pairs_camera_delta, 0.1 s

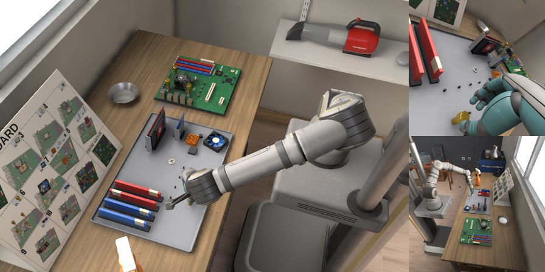R -39 151 1013, -3 65 76, -21 -75 63, 27, tips 12 20 104, 18 59 106, 3 59 105. Base. Camera 926, 3 -65 -76

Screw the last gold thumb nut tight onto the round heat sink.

position x=+0 y=+11 z=+13 rotation rx=-0.3 ry=-0.1 rz=-0.6 thumb thumb_x=+0 thumb_y=+0 thumb_z=+0 index index_x=+0 index_y=+0 index_z=+0 middle middle_x=+0 middle_y=+0 middle_z=+0 | base forward=+0 left=+0 turn_left=+0.0
